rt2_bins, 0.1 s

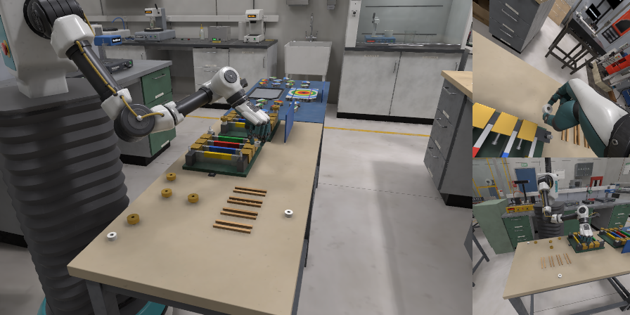R 440 -502 959, 0 0 -100, 38 -93 0, 8, tips 15 30 124, 16 62 125, 7 44 65, -10 42 58, -22 41 53. Base. Camera -301 -1189 1381, 62 66 -43, 73 -69 -1

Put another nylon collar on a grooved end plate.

0 143 143 129 128 128 131 255 128 128 128 128 128 128 128 128 128 128 128 128 128 128 128 128 128 128
